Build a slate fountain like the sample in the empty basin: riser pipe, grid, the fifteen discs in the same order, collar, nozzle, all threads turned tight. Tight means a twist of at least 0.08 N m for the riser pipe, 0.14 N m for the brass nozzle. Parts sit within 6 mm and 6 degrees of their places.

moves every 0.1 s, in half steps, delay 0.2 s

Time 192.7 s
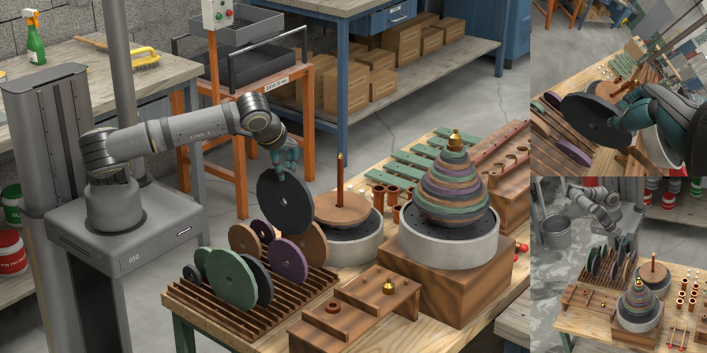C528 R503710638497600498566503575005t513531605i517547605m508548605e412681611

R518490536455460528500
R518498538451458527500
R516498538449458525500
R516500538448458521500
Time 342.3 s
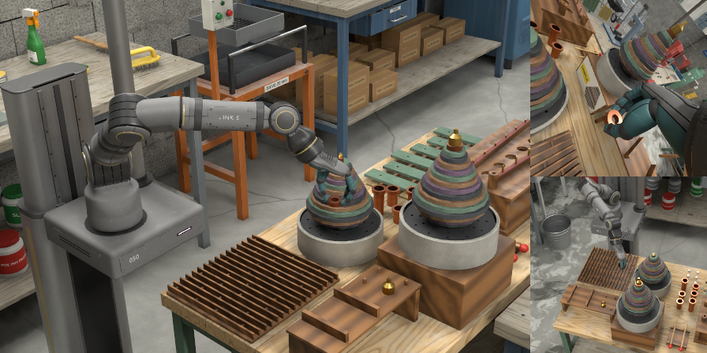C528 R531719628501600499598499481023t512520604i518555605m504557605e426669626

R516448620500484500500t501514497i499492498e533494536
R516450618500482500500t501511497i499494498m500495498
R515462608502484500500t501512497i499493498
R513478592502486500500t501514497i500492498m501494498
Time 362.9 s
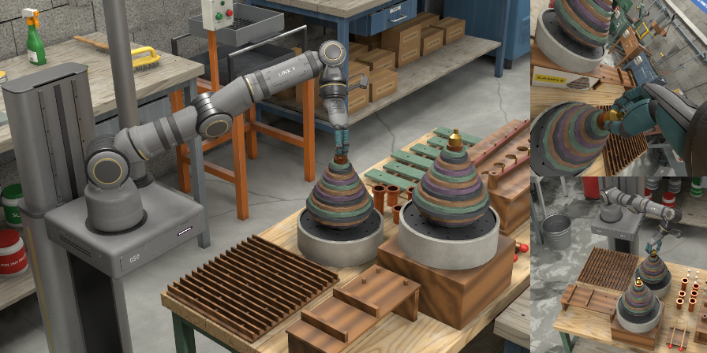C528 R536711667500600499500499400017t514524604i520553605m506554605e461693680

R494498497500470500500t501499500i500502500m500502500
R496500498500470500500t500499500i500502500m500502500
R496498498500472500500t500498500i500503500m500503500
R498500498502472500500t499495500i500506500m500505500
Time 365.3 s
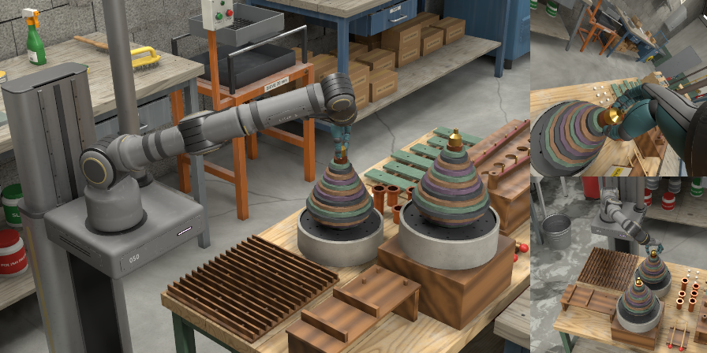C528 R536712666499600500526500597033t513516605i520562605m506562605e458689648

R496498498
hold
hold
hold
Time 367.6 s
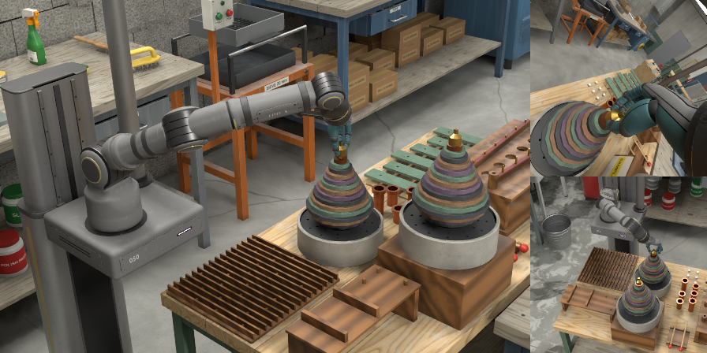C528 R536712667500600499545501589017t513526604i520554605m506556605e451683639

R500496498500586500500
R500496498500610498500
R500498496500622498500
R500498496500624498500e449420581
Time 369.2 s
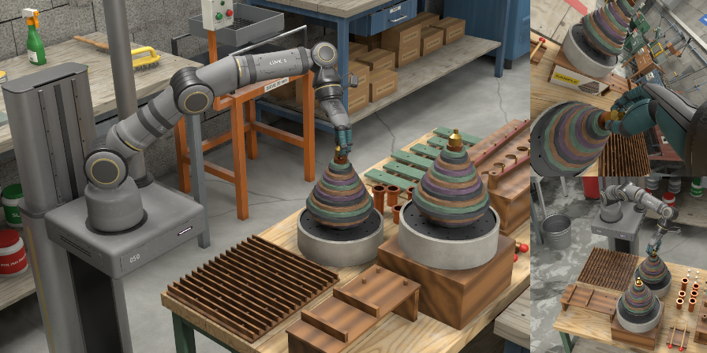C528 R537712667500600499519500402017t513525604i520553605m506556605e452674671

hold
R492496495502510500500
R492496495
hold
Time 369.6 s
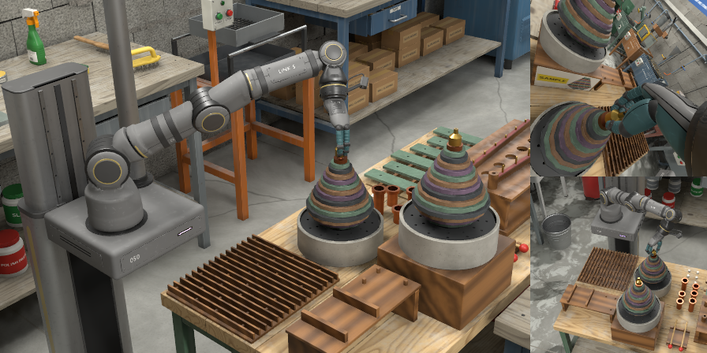C528 R537712667500600499501499400017t513525604i520553605m506556605e460689677

hold
R496498498500500500500
hold
hold
hold
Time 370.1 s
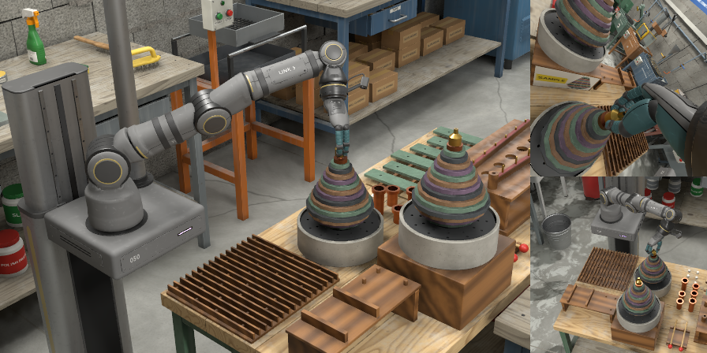C528 R537712667500600499500499400017t513525604i520553605m506556605e461691678

hold
R496498498500500500500
hold
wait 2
R498498496504486502500t500512496i499495498m500495498
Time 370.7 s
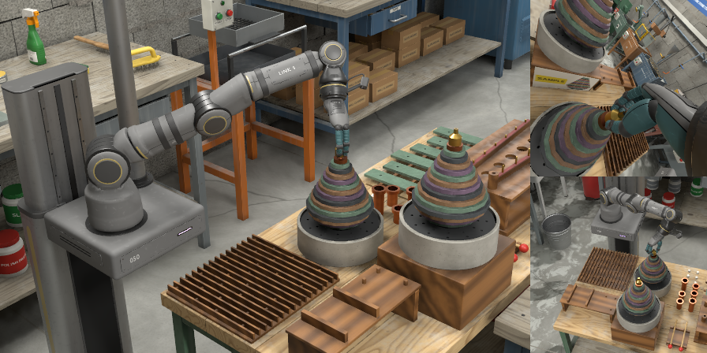C528 R537712667501600498500498400017t513525604i520553605m506556605e461691679

R496498496504472502500t500502500i500499500m500499500
R494496495504462502500t500499500i500501500m500501500
R494498497502462500500t500499500i500502500m500502500
R496498498502462500500t499499499i500502500m500503500
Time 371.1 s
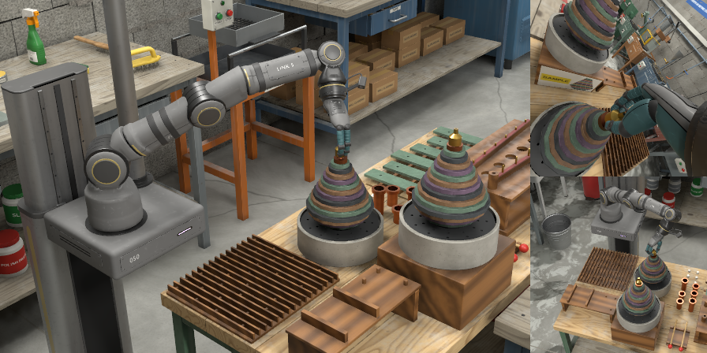C528 R537712667500600499509499400019t514523605i520554605m506556605e458684675

R496498498502460500500t499499499i500503500m500503500
R496498498502452500500t499494499i500506500m500506500
R498500496502426500500t498494500m500503500
R498500498500398500500i500504500
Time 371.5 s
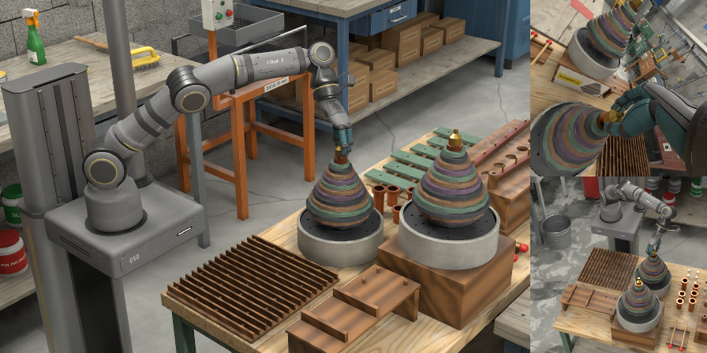C528 R536711667500600500532500405025t514521604i520557605m506559605e451672669

R498498498500378500500t499498500
R496498500500370500500t500500501e432460435
R498498500502368500500t500501500
R500498498502368500500
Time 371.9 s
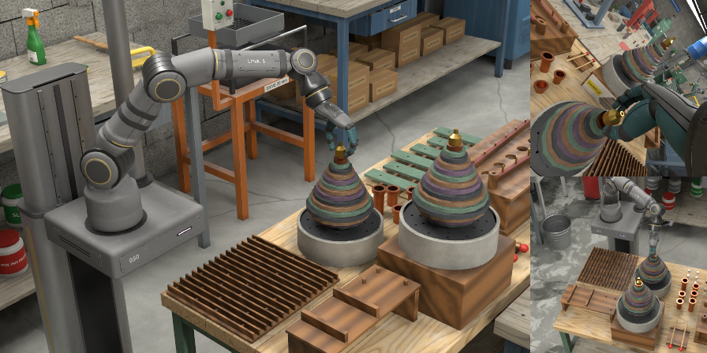C528 R536712667499600499580500441033t512516604i520562605m506562605e439662661

R500496496502368500500
R502494496502368498500
R501492494504368498500
R501494494504370498500
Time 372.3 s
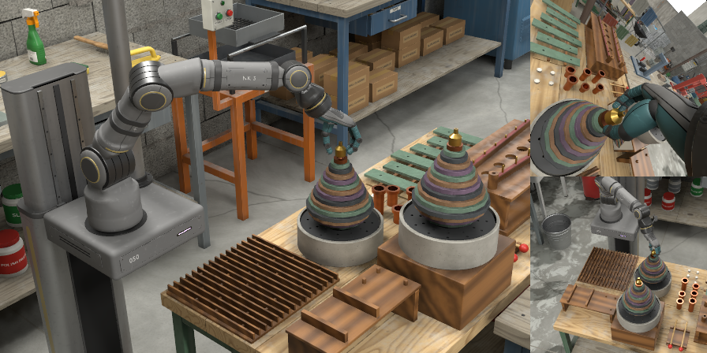C528 R536712667498600498599502516033t513517604i520562605m506562605e434661648

R501496494504382498500
R500500496502396500500
R500500498502410500500
R500502498500428500500
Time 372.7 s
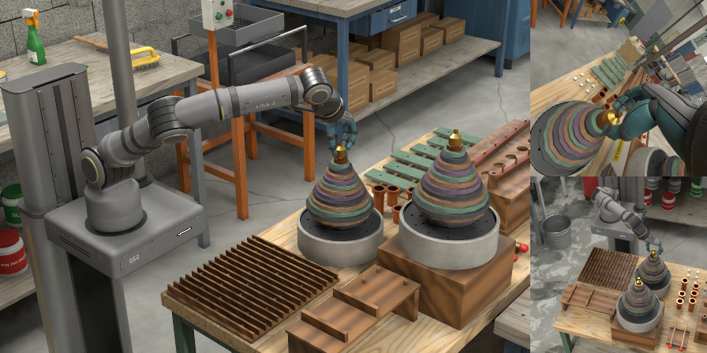C528 R536711667500600499561501579033t513517604i520562605m506562605e444676636

R496504500500454500500e573564614
R492504501500478502500e542540583
hold
hold
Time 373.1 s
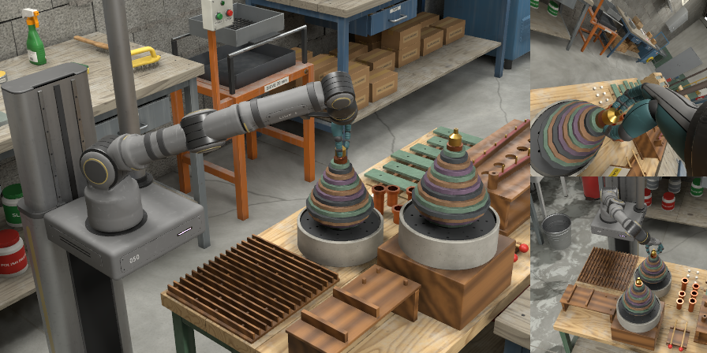C528 R537711666501600500526500597033t513517604i520562605m506562605e459690651

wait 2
Rt500502500i500498500m500498500
Rt500505500i500496500m500496500
Ri500496500m500496500
Rt500504500i500496500m500496500
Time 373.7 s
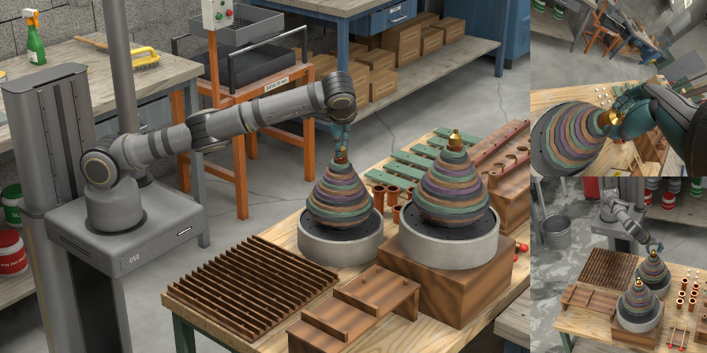C528 R536711667500600500524500597032t513517604i520561605m506561605e461692656

Rt500504500i500496500m500496500
Rt500504500i500496500m500496500
Rt500499500i500498500m500501500
Rt501507498i500497499m500497499
Rt501515496i499494498m499494498
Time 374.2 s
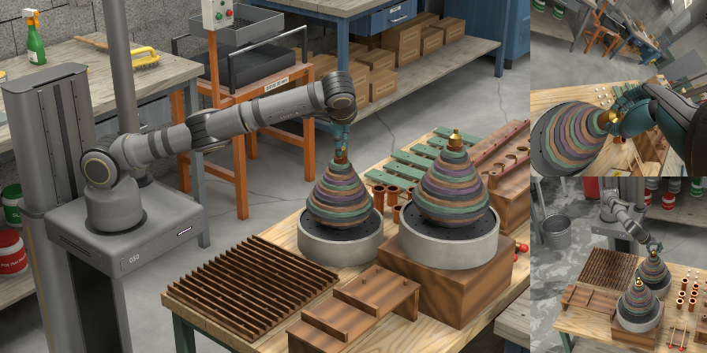C528 R536711667500600500524500597020t513523604i520555605m505556605e461692656

Rt502517495i499493498m499492497
Rt501513497m500494498e497496492
R500496496500508498500t501513496m500493497e478476443
R498498498500518500500i499493498m500493498e459462413
R496498498500526500500m500494498
R496498500500528500500t501515496i499492498m500493498
R498498500500530498500t502516495i498491497m500492497
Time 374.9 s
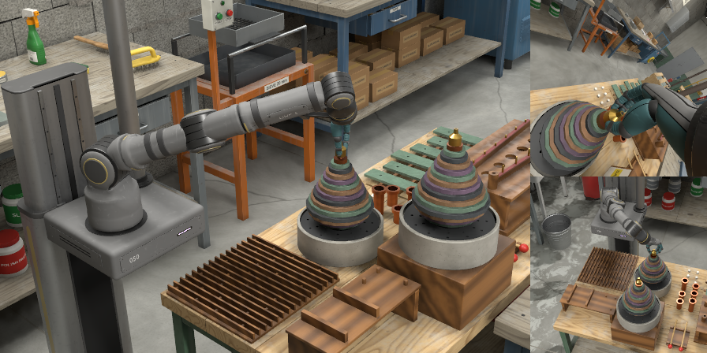C528 R536711667500600500528500596019t513524604i520555605m505555605e458689648

R498498498500530498500t503518494i498490497m499491497
R498498498500528500500
R498498498500528500500
R498498498500540500500
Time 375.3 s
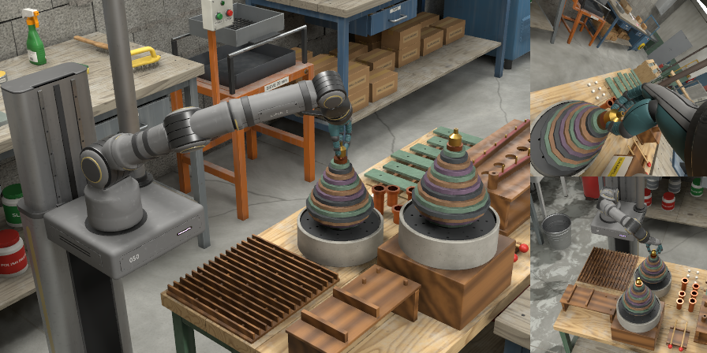C528 R536711667500600499545501589018t512524604i520555605m505555605e451683639

R498498498500570500500
R498498498500600500500
R498498498500618498500
R498500500500622498500e440416570
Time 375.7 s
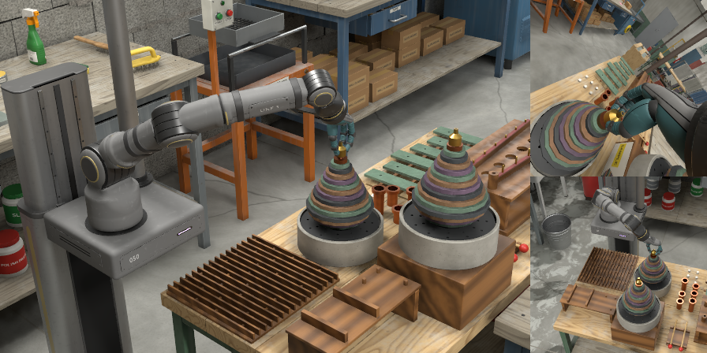C528 R536711667499600499566501575018t512524604i520555605m505554605e445677635

R498500498500624498500
R498500498502624498500
R498498498500626498500
R500498498500626500500
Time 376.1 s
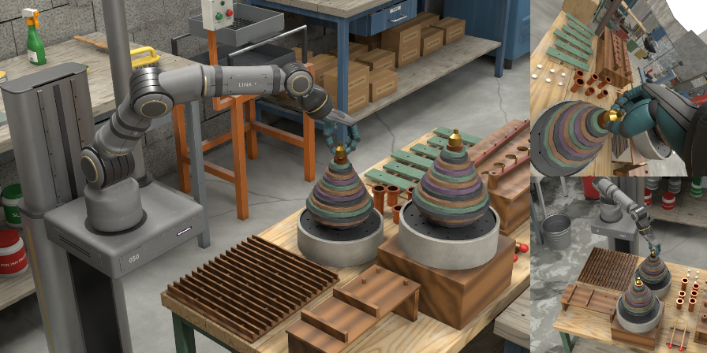C528 R536712667499600499599501513018t512525604i520555605m505554605e434662645

R500498498498626500500
R500500498498626500500
R500500496498626500500
R500500496498616500500
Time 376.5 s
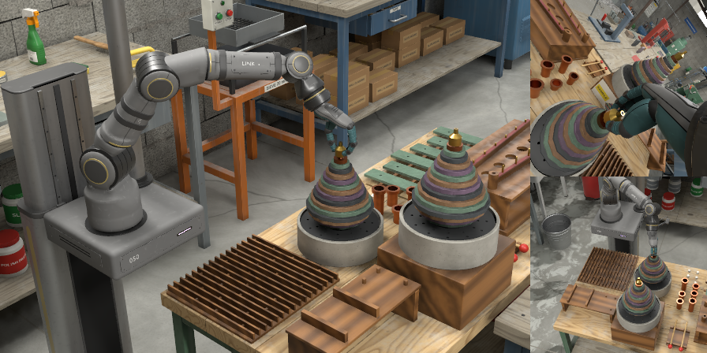C528 R536712667499600501581501442018t513525604i520555605m505554605e438661660

R498500498498592500500
R498500498498568500500
R498500498500552500500
R494500497500538500500
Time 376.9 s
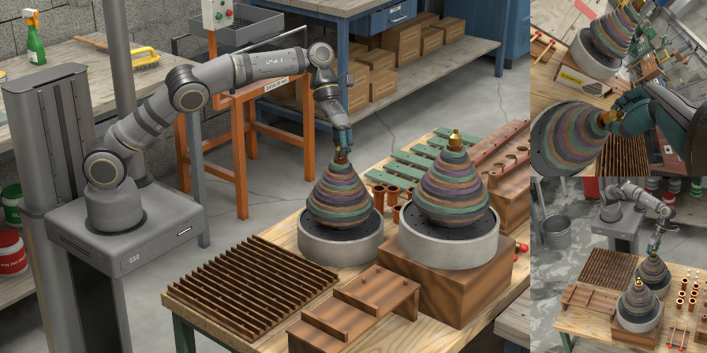C528 R536712667500600500525500403018t512524604i520554605m505554605e452674670

hold
R494502497500508500500
hold
hold
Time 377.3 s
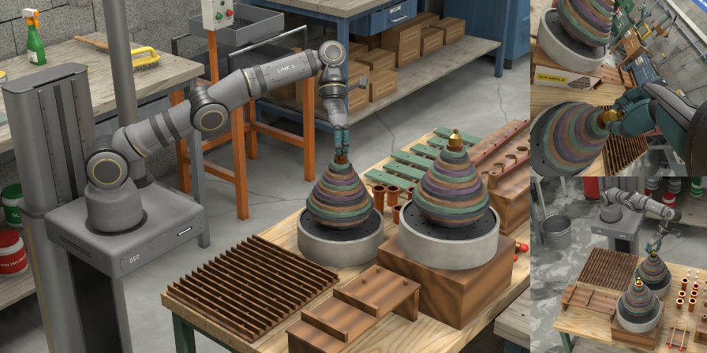C528 R536712667500600500500500400018t513524604i520555605m505554605e460688677

hold
R498498498500500500500t501519493
hold
hold
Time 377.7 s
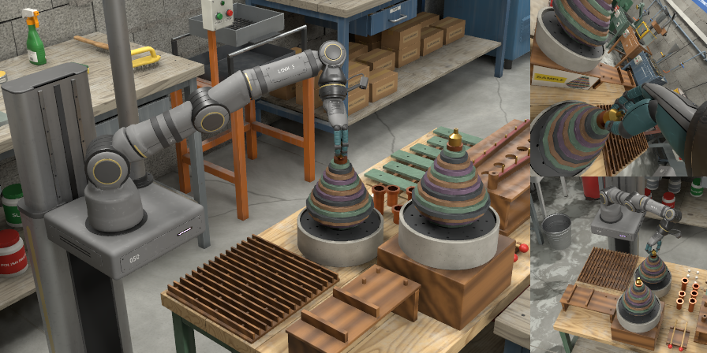C528 R536712667500600500499500400017t513524604i520555605m505553605e460689678

hold
R496498498500500500500
hold
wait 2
R498498496502484500500t500513496i499493498m500495498
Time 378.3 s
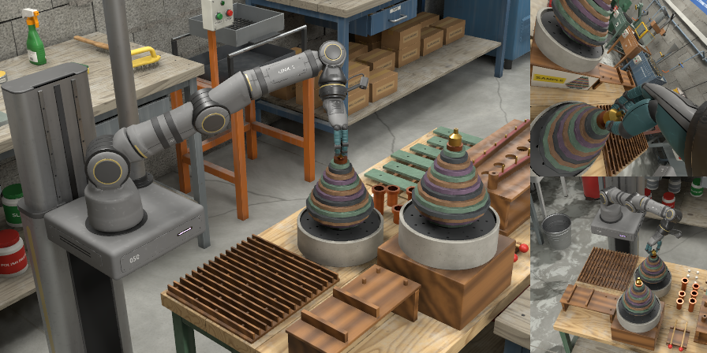C528 R536712667501600499498499400017t513524604i520555605m505554605e460690678

R498498496504470502500t500504499i500498499m500499499
R496500496502460502500t500499500i500501500m500501500
R496500498502458500500t500499500i500502500
R498500498502458500500t500499500i500502500m500502500
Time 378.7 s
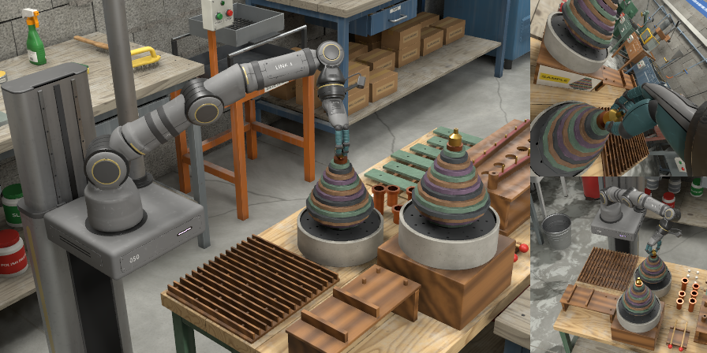C528 R536712667500600500509500400019t513523604i520555605m504554605e457683675

R498500498502456500500t500499500i500503500m500503500
R500500498502436500500t500495500i500505500m500506500
R500500498500406500500t499494500m500506500
R498498500500382500500t499496500m501504500
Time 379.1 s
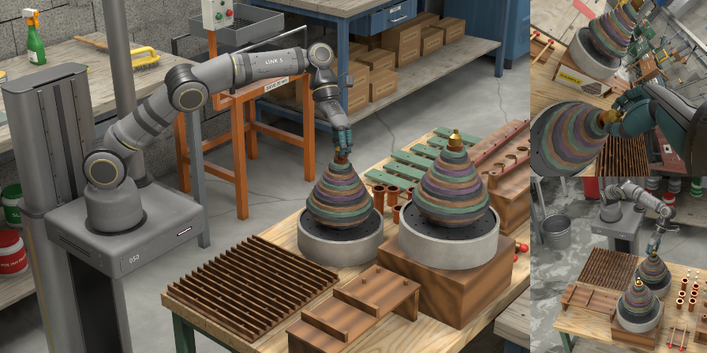C528 R536712667500600500534500406024t513521604i520558605m504557605e450671669

R496498500500372500500m501502500
R498498500502368500500e441470434
R500500498502368500500
R502498496502368498500
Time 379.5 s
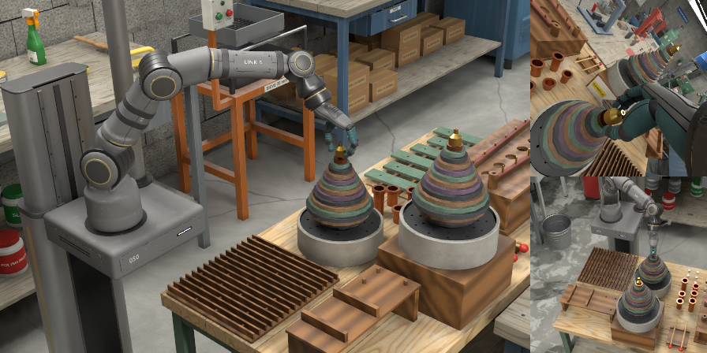C528 R536712667499600499586501450033t513516604i520562605m505562605e437660661

R502496496502368498500
R502494496502368498500e541574396
R503494494504366498500
R503494492504376498500
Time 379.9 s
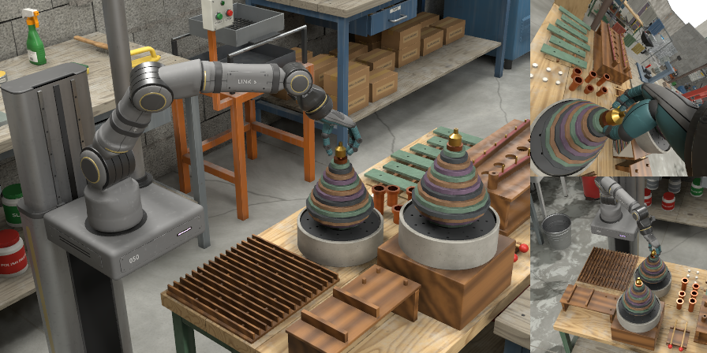C528 R536713667498600498596502526033t513516604i520562605m505562605e434662647

R503498494504388498500
R502500496502400500500
R500502498502420500500
R496504500502444502500e579576611
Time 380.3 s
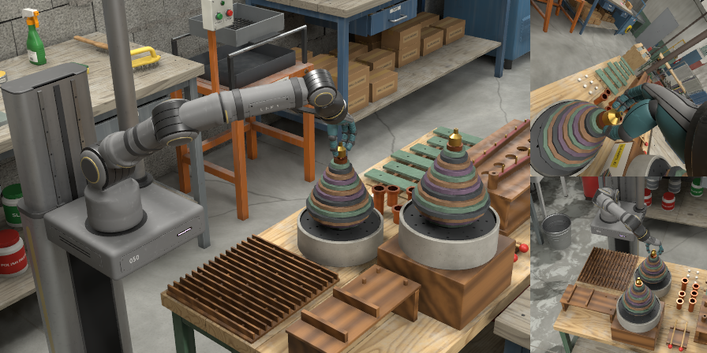C528 R537711667501600499554501584033t513516604i520562605m505562605e446678637

R492504499500470502500e553552594
Re526528559
hold
hold
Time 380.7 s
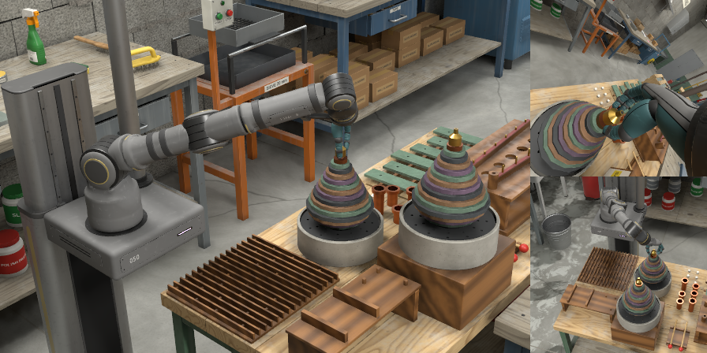C528 R537712667500600500524500597033t513516604i520562605m505562605e460691653

R498500500500500500500
hold
hold
hold
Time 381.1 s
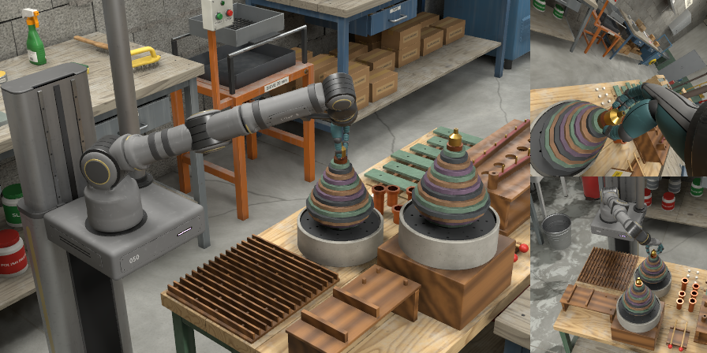C528 R536712667500600500524500597033t513516604i520562605m505562605e461692655

Rt500505500i500496500m500496500
hold
Rt500505500i500496500m500496500
Rt500504500i500496500m500496500
Rt500504500i500496500m500496500
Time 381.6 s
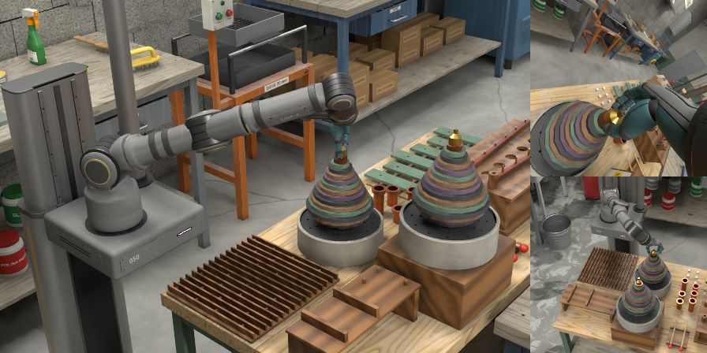C528 R536712667500600500524500597026t513520604i520559605m505558605e461692656

Rt500499500i500496500m500496500
Ri500496500m500498500
Rt500504499i499500500m500499500
Rt501513497i499497499m500497498
Rt502520494i499494498m500493497
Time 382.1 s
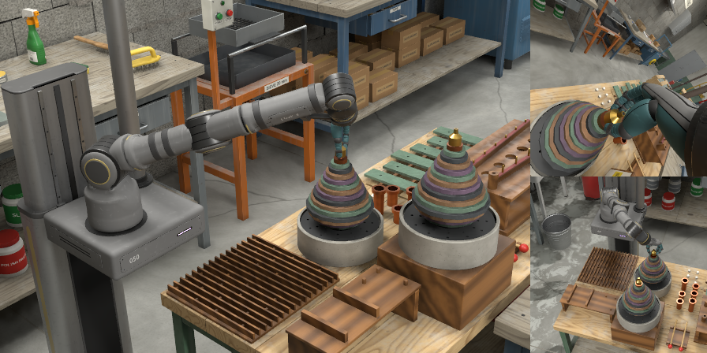C528 R536712667500600500524500597022t513520604i520554605m505555605e461692656

R500496496500504500500t502521493i499491497m499491496e492490477
R500496498500512500500t501519494e469468432
R498498500500522498500
R496498498500528498500
R496498498500530500500
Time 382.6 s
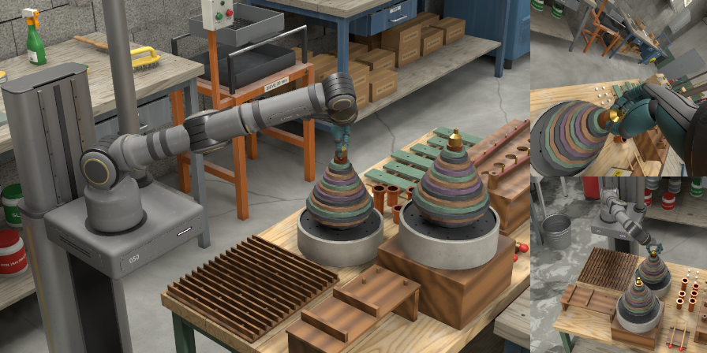C528 R537712667500600499526501597018t514524604i520554605m505554605e460691651

R498498500502530500500
R498498500500530500500
R498498498500530500500
R500498498500532500500
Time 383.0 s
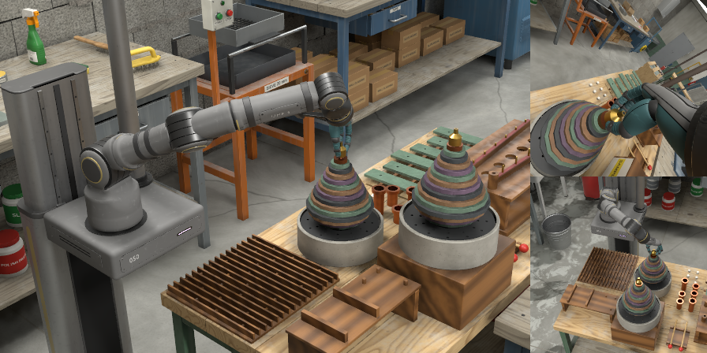C528 R536712667500600499542501591018t513524604i520554605m505554605e452684640

R500496498500558498500
R498496498500588498500
R498496498500612498500
R498498498500622498500
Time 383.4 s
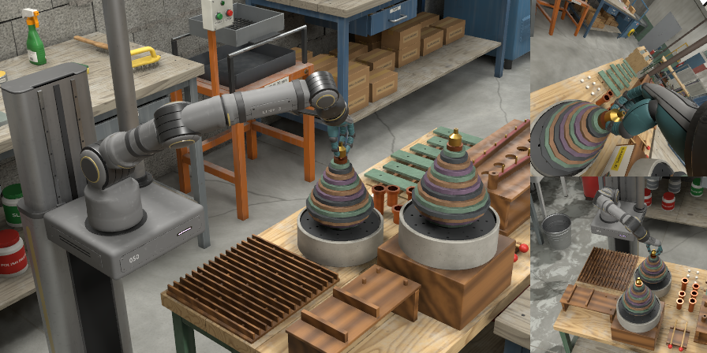C528 R536712667500600499561501579018t513524604i520554605m505554605e446678636

R498498498500626498500
R498496498502626498500
R498496498502624498500
R500496496500624498500
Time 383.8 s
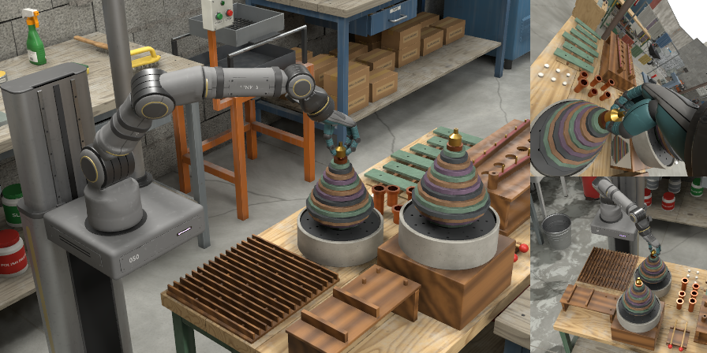C528 R536713667499600499598501521018t512524604i520554605m505554605e434662645

R500496496498626498500
R500496496498628498500
R498494496498626498500
R498494496498622498500
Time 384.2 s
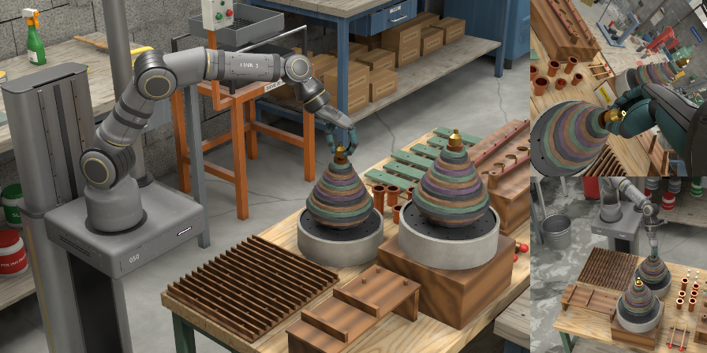C528 R536712667499600500586501449018t512524604i520554605m505554605e436660660

R498494496498602500500
R498496498498576500500
R498494496500558500500
R494496497500544500500
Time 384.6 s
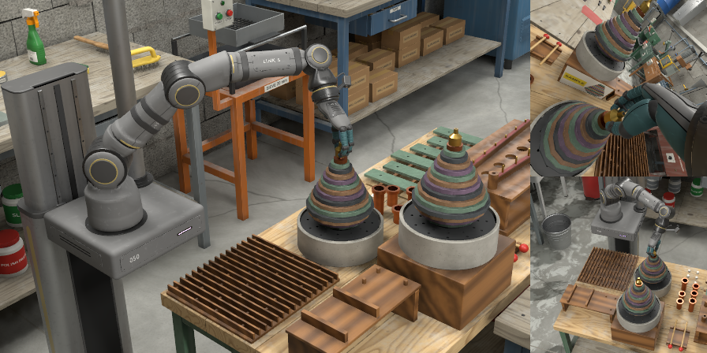C528 R536712667500600500530500405018t512524604i520553605m505554605e450671670

R492496497500530500500e537582530
Re518548516
hold
hold
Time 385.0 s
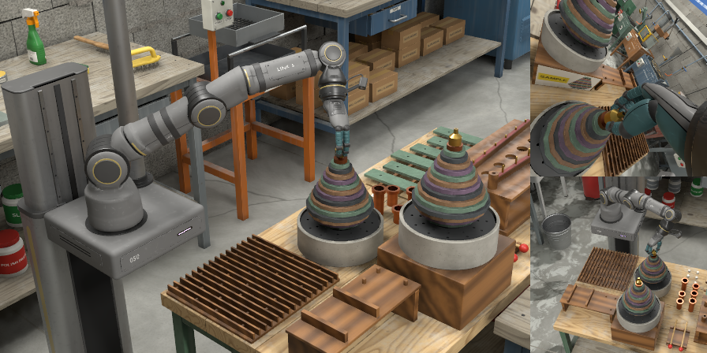C528 R537712667500600499501499400018t512524604i520553605m505555605e459687677

hold
R496498498500500500500
hold
hold
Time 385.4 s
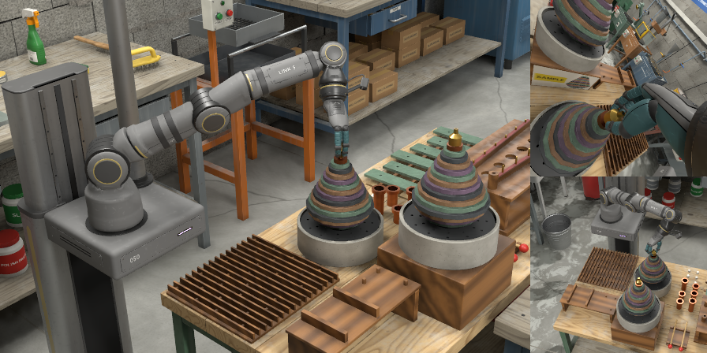C528 R536712667500600499499499400018t512524604i520553605m505554605e460689678

hold
R496498498500500500500
hold
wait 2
R498498498502496500500
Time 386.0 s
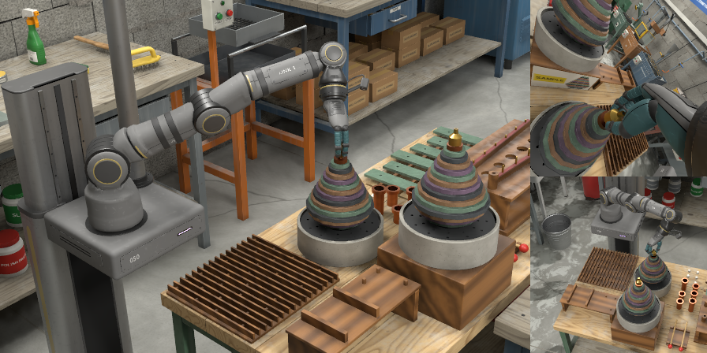C528 R536712667500600499498499400018t512524604i520553605m505554605e460690678

R498498496502484500500t501509498i499496499m500496499
R496498496502472502500t500499500i500501500m500501500
R494496497502464500500
R496498498502460500500t500499500i500502500m500502500
R496498498502458500500t499499500i500502500m500503500
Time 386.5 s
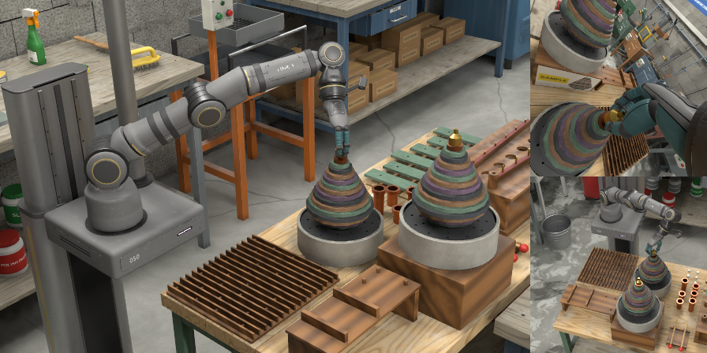C528 R536712667500600499506499400019t513522605i520554605m505555605e457683674

R496498498500458500500t499498500i500503500m500504500
R498498498500442500500t499495499i500505500m500505500
R500498498502414502500i500505500
R498498498502388502500t500497500m501503500
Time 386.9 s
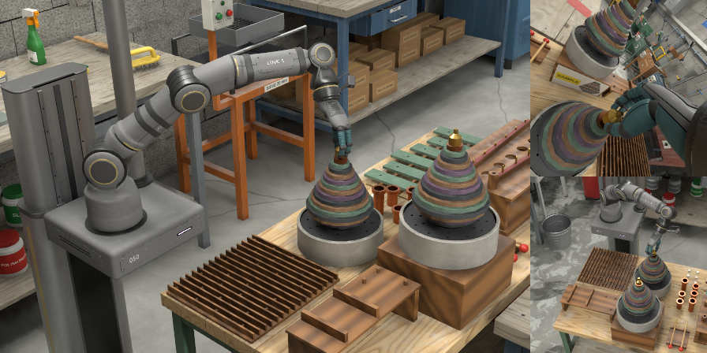C528 R536712667500600500530500405024t513520605i520557605m505558605e450671669

R498498498502372500500
R498498500502368500500e437466433
R498498500502368498500
R500498498502368498500
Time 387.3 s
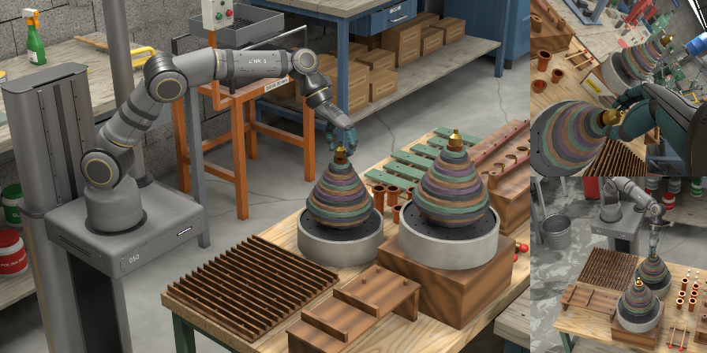C528 R536712667499600500579501438033t512516604i520561605m505562605e438661661

R502496496502368498500
R502494496502368498500e537572393
R503492494502368498500
R501494492504374498500
